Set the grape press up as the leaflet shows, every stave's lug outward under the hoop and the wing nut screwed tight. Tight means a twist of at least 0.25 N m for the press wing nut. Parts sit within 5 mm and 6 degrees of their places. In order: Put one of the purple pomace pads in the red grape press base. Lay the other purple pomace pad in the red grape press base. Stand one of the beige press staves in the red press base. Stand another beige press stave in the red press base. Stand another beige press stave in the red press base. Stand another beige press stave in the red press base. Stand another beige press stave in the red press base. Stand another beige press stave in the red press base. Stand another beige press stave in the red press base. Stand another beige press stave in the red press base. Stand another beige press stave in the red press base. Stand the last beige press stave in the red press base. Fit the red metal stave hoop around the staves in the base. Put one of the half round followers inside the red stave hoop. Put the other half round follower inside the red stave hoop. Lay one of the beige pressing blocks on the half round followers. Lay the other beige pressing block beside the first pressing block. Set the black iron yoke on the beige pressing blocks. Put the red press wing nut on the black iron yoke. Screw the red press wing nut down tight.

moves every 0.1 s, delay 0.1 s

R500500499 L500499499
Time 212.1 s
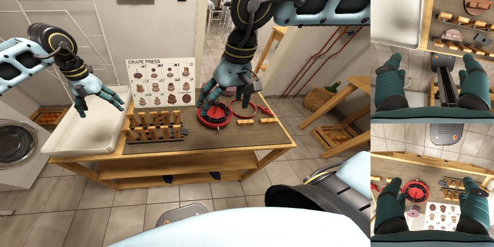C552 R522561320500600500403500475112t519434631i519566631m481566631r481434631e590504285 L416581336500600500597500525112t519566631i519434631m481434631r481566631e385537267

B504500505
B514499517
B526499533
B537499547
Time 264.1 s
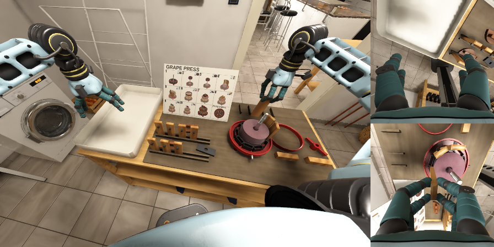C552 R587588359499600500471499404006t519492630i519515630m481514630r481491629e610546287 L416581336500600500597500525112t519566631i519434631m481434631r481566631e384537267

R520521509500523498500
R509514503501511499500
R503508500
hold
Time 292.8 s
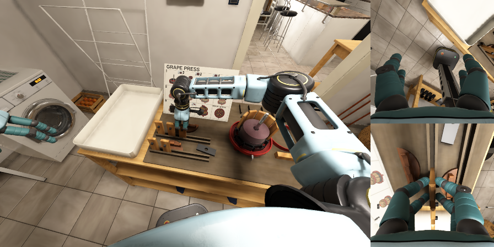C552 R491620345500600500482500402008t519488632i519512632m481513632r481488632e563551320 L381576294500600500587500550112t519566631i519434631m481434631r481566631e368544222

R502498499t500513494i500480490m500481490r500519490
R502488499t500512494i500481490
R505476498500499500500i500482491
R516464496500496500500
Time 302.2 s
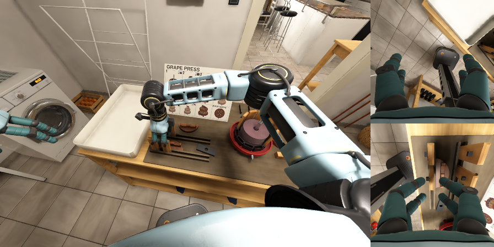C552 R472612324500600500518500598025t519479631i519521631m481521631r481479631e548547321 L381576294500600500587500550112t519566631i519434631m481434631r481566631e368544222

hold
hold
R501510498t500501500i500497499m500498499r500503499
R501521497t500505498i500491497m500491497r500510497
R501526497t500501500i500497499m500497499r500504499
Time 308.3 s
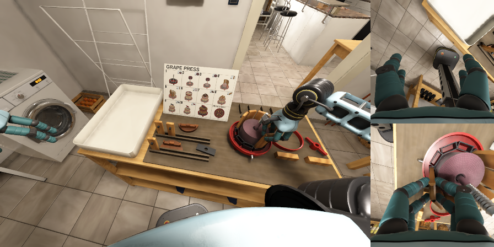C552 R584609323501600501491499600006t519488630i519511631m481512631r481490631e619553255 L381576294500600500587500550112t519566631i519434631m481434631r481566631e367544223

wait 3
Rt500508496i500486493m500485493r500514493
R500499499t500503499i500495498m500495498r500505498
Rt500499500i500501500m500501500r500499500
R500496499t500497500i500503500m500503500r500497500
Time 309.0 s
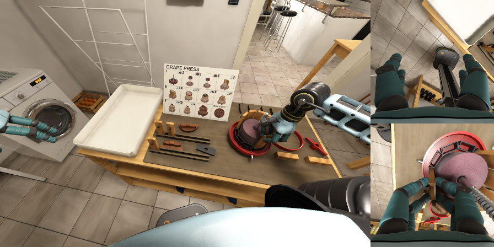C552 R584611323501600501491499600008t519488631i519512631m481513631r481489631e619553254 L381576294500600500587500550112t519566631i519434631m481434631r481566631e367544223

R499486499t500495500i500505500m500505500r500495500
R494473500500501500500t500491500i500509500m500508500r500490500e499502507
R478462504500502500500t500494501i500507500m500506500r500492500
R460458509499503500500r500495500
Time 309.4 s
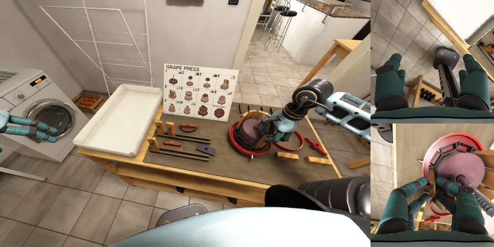C552 R583605323501600502492498600021t519481631i519518631m481519631r481483631e619553256 L381575294500600500587500550112t519566631i519434631m481434631r481566631e367544223

R439469514499504500500i500501500m500501500
R424484517499505500500
R414498518500506500500
R410505519500506501500e464480578
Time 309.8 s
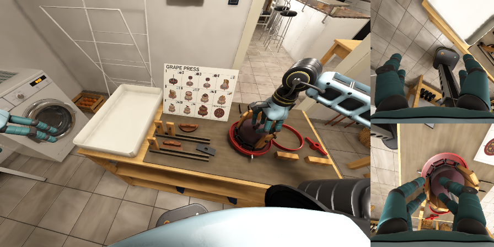C552 R560596329502600501497499600025t519479631i519520631m481521631r481479631e615548277 L381575295500600500587500550112t519566631i519434631m481434631r481566631e367544223

R409507519500506501500e455482577
R410508519500506501500e445483573
R410509518501506501500e438488566
R409509518501506502500e430492559
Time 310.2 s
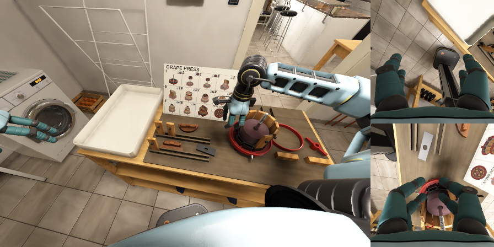C552 R534599335502600500503500600025t519479631i519520631m481521631r481479631e598543302 L381576294500600500587500550112t519566631i519434631m481434631r481566631e368544222

R409509519501507502500e424496551
R409509519501507502500e421499542
R410509519501506502500e417501533
R412510518501506502500
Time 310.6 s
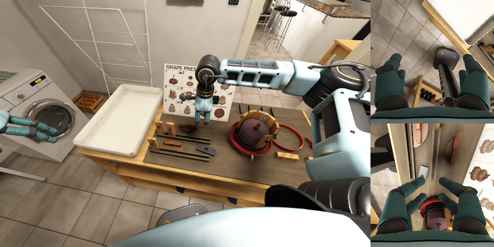C552 R505601342502600499511500599025t519479631i519520631m481521631r481479631e573542317 L381576294500600500587500550112t519566631i519434631m481434631r481566631e368544222

R421514516501505502500
R434519512501505502500
R456522508
R476521504
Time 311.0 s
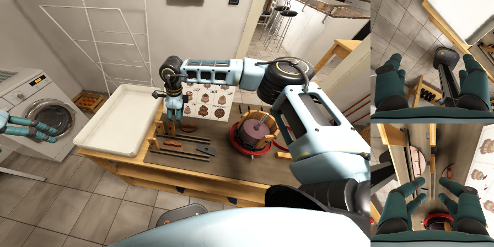C552 R480606347501600499517501599025t519479631i519520631m481521631r481479631e550545321 L381576294500600500587500550112t519566631i519434631m481434631r481566631e368544222

R491515502
R498509500
hold
hold
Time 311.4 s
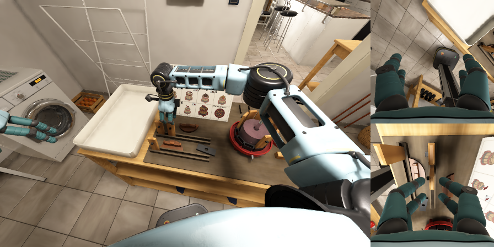C552 R476611348500600499518501598025t519479631i519520631m481521631r481479631e547547321 L381576294500600500587500550112t519566631i519434631m481434631r481566631e368544222

R501500499501500500500
hold
hold
hold
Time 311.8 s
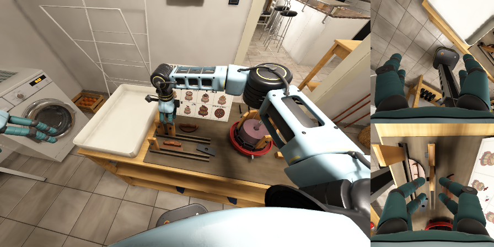C552 R476611348500600500518500598025t519479631i519520631m481521631r481479631e547547321 L381576294500600500587500550112t519566631i519434631m481434631r481566631e368544222

R501499499
R501501499t500502500i500499500m500499500r500502500
R502510499t500505498i500493498m500493498r500507498
R503521499t500501500i500499500m500499500r500502500
R503525499t499500500i500499500m500499500
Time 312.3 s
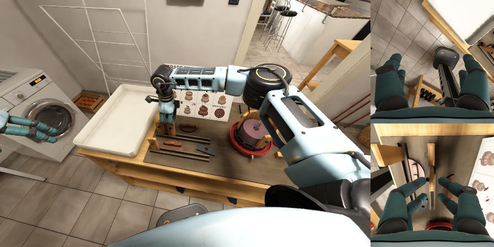C552 R476614348500600500518500598018t519482630i519517630m481517630r481483631e547548321 L381576294500600500587500550112t519566631i519434631m481434631r481566631e368544222

R502523498t500504501i500497501m500497501r500504501
R501515499r500505500
Rt500505500i500495500m500495500
Rt500506500i500495500m500495500r500506500
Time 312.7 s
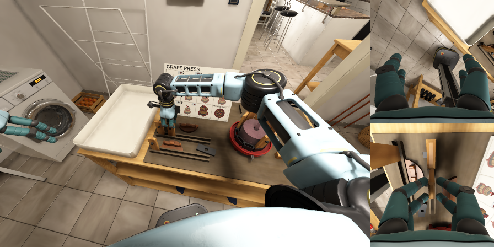C552 R476620348500600500518500598011t519486631i519514631m481514631r481487631e546551321 L381576294500600500587500550112t519566631i519434631m481434631r481566631e368544222

Rt500506500i500494500m500495500r500505500
Rt500502500i500499500m500499500r500501500
Rt500505497i500491496m500492496r500507496
Rt500509495i500484492m500484493r500515493
R502498499t500513493i500479489m500480490r500520490
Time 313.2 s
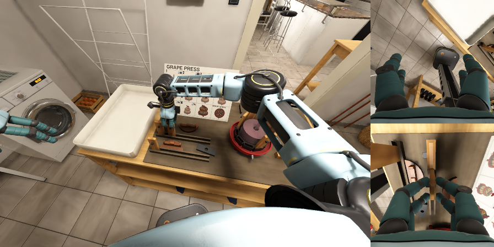C552 R476620348500600500518500598008t519488631i519513631m481513631r481488631e546551321 L381576294500600500587500550112t519566631i519434631m481434631r481566631e368544222

R502488498t500512494i500481491r500519491
R505477497500501500500
R517466494500502500500
R532461490500503500500
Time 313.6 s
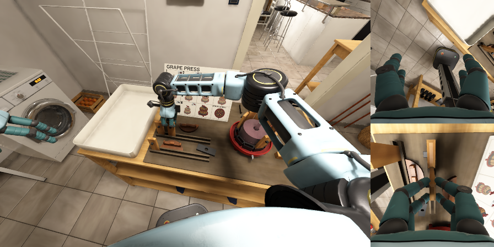C552 R478615347500600500519500598006t519489630i519512631m481512631r481489631e549548321 L381576294500600500587500550112t519566631i519434631m481434631r481566631e368544222

R552464485500505500500
R567471480499506500500
R576477477499507500500
R579481475499508500500
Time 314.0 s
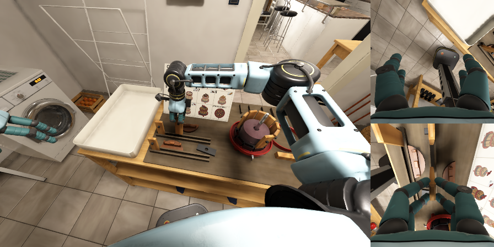C552 R493605343499600501524499597006t519489630i519512631m481512631r481489631e570543318 L381576294500600500587500550112t519566631i519434631m481434631r481566631e368544222

R580482475499508499500e573494467
R580482475499508499500e569496460
R580482475499508499500e565500453
R579482475498508499500e562504446
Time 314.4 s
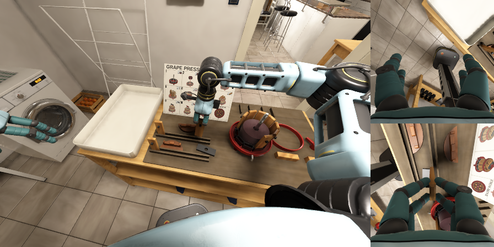C552 R522599335499600502533499594006t519489630i519512631m481512631r481489631e594542305 L381576294500600500587500550112t519566631i519434631m481434631r481566631e368544222

R579483474498508499500
R579482475498508499500
R579483475499508499500
R577484476499508499500
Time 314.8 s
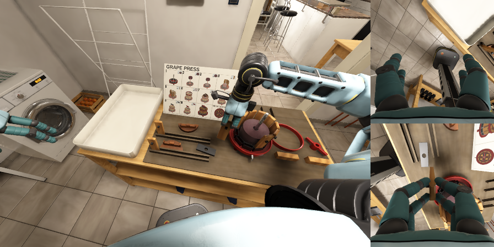C552 R544593328499600501540500591006t519489630i519512631m481512631r481489631e611545284 L381575294500600500587500550112t519566631i519434631m481434631r481566631e368544222

R569491478499507499500
R557499481499506499500
R539507487
R522511492
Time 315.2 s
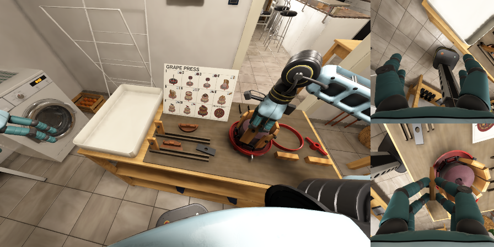C552 R566591322498600501547500588006t519489630i519512631m481512631r481489631e618551265 L381575294500600500587500550112t519566631i519434631m481434631r481566631e367544223

R510510496499501498500
R504506498
hold
hold
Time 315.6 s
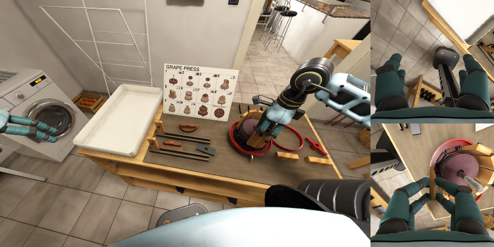C552 R570594320500600500548500588006t519489630i519512631m481512631r481489631e618552263 L381576294500600500587500550112t519566631i519434631m481434631r481566631e368544223

R501500498
hold
hold
hold
R504505506501500499500
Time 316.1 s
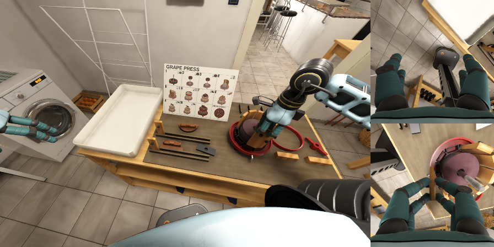C552 R570594320500600500548500587006t519489630i519512631m481512631r481489631e618552263 L381575294500600500587500550112t519566631i519434631m481434631r481566631e368544223

R507511513
R508518514501500498500t500511496i500481491
R506522511
R504523506
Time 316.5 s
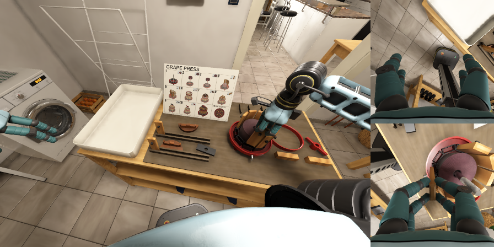C552 R572599324502600500548499587006t519489631i519512631m481512631r481489631e618551264 L381575294500600500587500550112t519566631i519434631m481434631r481566631e368544223

R502521502
R501520499
R500520499
R500519499
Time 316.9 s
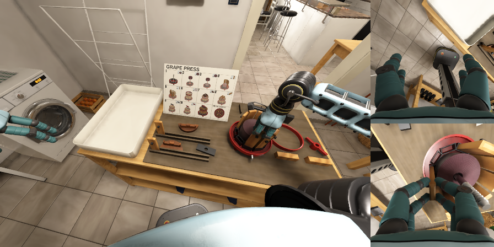C552 R572606325502600501548498587006t519489631i519512631m481512631r481489631e618551264 L381575294500600500587500550112t519566631i519434631m481434631r481566631e368544223

R500517499
R501511498
hold
hold
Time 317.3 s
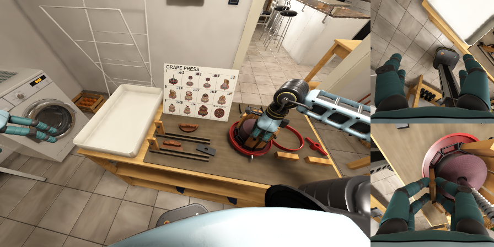C552 R572611325502600501548498587006t519489631i519512631m481512631r481489631e618551264 L381575294500600500587500550112t519566631i519434631m481434631r481566631e368544223

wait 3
Rt500506498i500490496m500490496r500510496
R500500499t500499500i500499500m500501500r500500501
R500499499t500498500i500502500m500502500r500498500
Rt500496500i500504500m500504500r500496500
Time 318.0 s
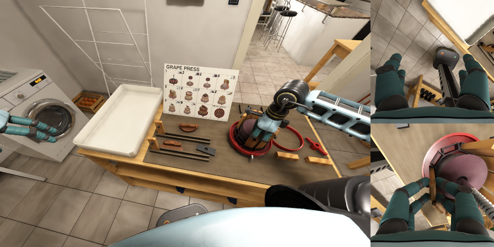C552 R572610325502600501548498587010t519487631i519513631m481514631r481487632e618551264 L381576294500600500587500550112t519566631i519434631m481434631r481566631e368544223

Rt500492500i500508500m500508500r500491499
Rt500492500i500508500
Rt500495500i500505500m500504500r500494500
hold
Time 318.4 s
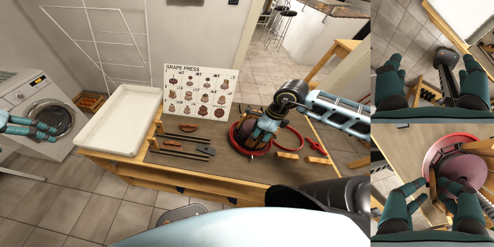C552 R572610325502600501548498587024t519480631i519520631m481520631r481480631e618551264 L381575294500600500587500550112t519566631i519434631m481434631r481566631e367544223

hold
hold
R500493499
R499482499
R488473499
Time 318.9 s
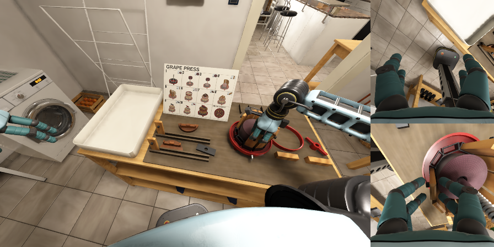C552 R572609325502600501548498588025t519479631i519521631m481520631r481479631e618551264 L381575294500600500587500550112t519566631i519434631m481434631r481566631e368544223

R469470500500498500500
R449476500500496500500
R432486501500494501500
R422496500500493501500e472485564
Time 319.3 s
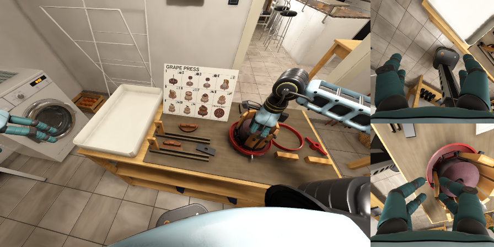C552 R558600326502600501545498589025t519479631i519521631m481520631r481479631e615549275 L381575295500600500587500550112t519566631i519434631m481434631r481566631e367544223

R417501500500493501500e463482569
R416503499500493501500e452481570
R416503499500493501500e445484566
R415503499500493502500e436488561
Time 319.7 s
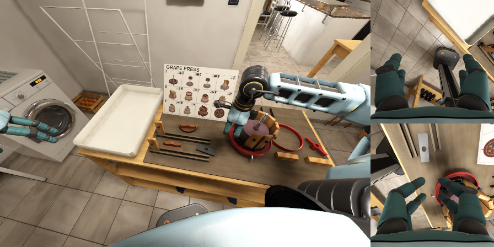C552 R535601326502600501539498592025t519479631i519521631m481520631r481479631e601543298 L381576294500600500587500550112t519566631i519434631m481434631r481566631e368544223

R415504499500493502500e430490554
R415504499500493502500e426493546
R415504499500493502500e422497538
R415504499500493502500e422498529
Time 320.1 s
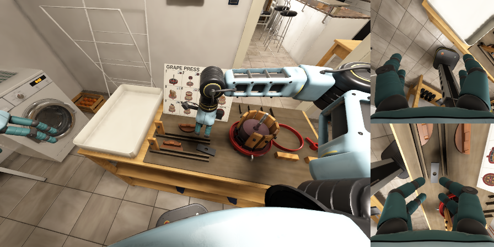C552 R507602326502600501532499595025t519479631i519521631m481520631r481479631e578540315 L381576294500600500587500550112t519566631i519434631m481434631r481566631e368544222

R415504499500493502500
R416504500500493502500
R416504500500493502500
R423508500501494503500
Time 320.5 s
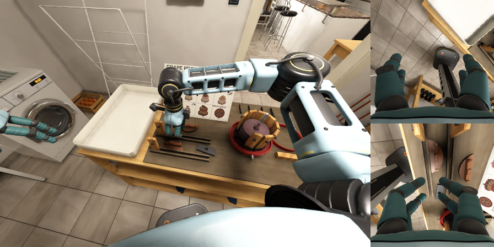C552 R479603326502600499524500597025t519479631i519521631m481520631r481479631e551541320 L381576294500600500587500550112t519566631i519434631m481434631r481566631e368544222

R436514499501495503500
R454519499
R474520500501498502500
R488516500
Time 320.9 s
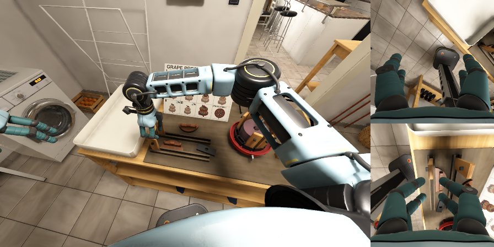C552 R459608326501600499519501598025t519479631i519521631m481520631r481479631e534545318 L382576294500600500587500550112t519566631i519434631m481434631r481566631e369544222

R497510501
hold
R501502500
hold
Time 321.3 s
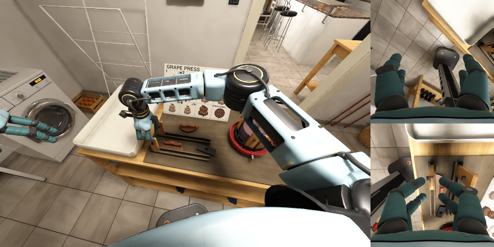C552 R456611326500600500518500598025t519479631i519521631m481520631r481479631e532546318 L381576294500600500587500550112t519566631i519434631m481434631r481566631e368544222

hold
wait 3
R502499499
R503499500
hold
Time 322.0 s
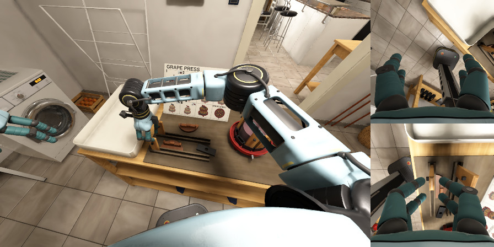C552 R457611326500600500518500598025t519479631i519521631m481520631r481479631e533546318 L381576294500600500587500550112t519566631i519434631m481434631r481566631e368544222

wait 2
R501499499
hold
R501501498i500499500m500499500r500501500
R501510498t500504499i500493498m500493498r500507498
R500521497t500501500i500499500m500499500r500501500
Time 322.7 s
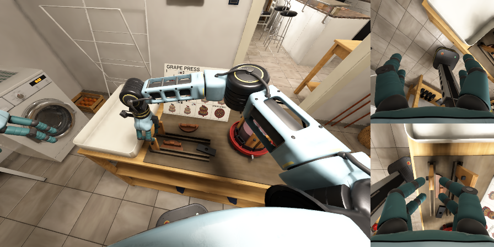C552 R457612326500600500518500598023t519480631i519519631m481519631r481481631e533547318 L381576294500600500587500550112t519566631i519434631m481434631r481566631e368544222

R500525498t500505499i500492498m500493498r500508498
R500523498t500503501i500497501m500497501r500503501
R501514499t500504501
R501507499t500504500i500497501m500498501r500503501
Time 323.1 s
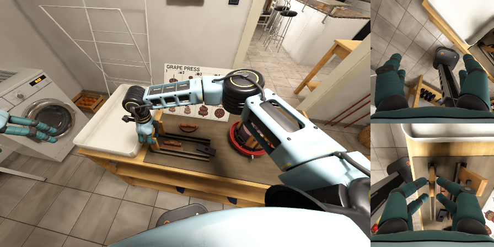C552 R456619326500600500518500598014t519484631i519514630m481515630r481486630e532550318 L381576294500600500587500550112t519566631i519434631m481434631r481566631e368544222

Rt500505500i500496501m500496501r500504501
Rt500506500i500495500m500495500r500505500
Rt500501500i500499500m500499500r500501500
Rt500504497i500492496m500492496r500508496
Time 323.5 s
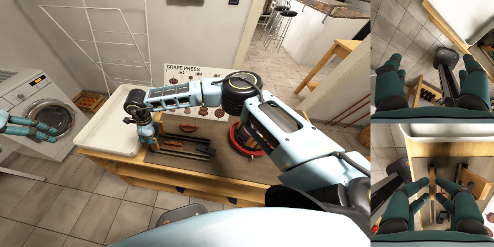C552 R456620326500600500518500598009t519488632i519513632m481513632r481488632e531551318 L381576294500600500587500550112t519566631i519434631m481434631r481566631e368544222

Rt500509495i500484492m500485493r500515493
R502498499t500512494i500480490m500480490r500520490
R502487499m500482491r500519491
R506475499500501500500m500482491
